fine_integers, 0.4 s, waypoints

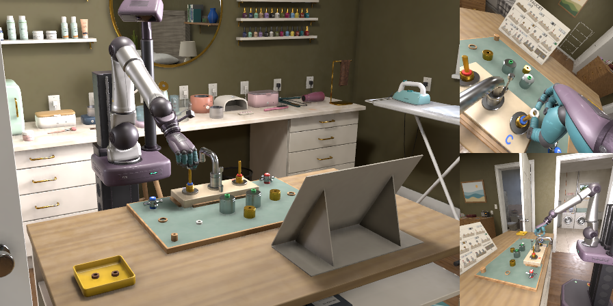R 495 104 134, 1 10 -99, 98 18 3, 8, tips 18 27 106, 18 57 108, 6 44 68, -10 41 60, -22 41 54. Base. Camera 2002 -533 674, -85 45 -28, 47 89 1
49535,10406,13359,-19660,-23697,-1291,805,1751,2747,10610,1834,5733,10825,644,4372,6760,-1018,4116,5990,-2179,4055,5403,0,0,0

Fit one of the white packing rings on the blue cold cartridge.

49575,10391,9713,-19661,-23692,-1291,575,1651,2847,10610,1866,5416,10696,641,4367,6778,-1062,4163,5924,-2079,4055,5503,-1,4,0
